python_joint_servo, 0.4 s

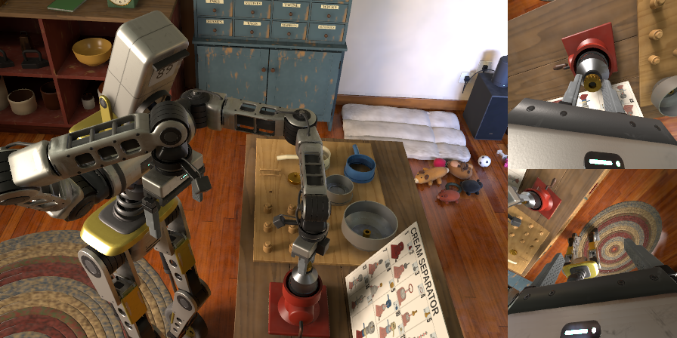R joints 158 35 -121 90 -39 105 -134, 354 -192 1330, 0 0 -100, 0 -100 0, 110. L joints 91 24 -95 80 -89 86 -121, 509 102 992, 0 0 -100, -6 100 0, 38. Torso joints 464. Base. Camera 840 -676 2036, -41 63 -66, 82 57 4
right.servo_j([2.752, 0.619, -2.115, 1.566, -0.675, 1.839, -2.338])
right.gripper.move(0.110)
left.servo_j([1.586, 0.423, -1.651, 1.391, -1.547, 1.503, -2.114])
left.gripper.move(0.038)
torso.move(0.464)
base.move(0.000, 0.000, 0.000)

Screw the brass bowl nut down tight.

right.servo_j([2.751, 0.623, -2.117, 1.577, -0.677, 1.831, -2.335])
left.servo_j([1.590, 0.421, -1.666, 1.387, -1.538, 1.491, -1.273])
torso.move(0.467)
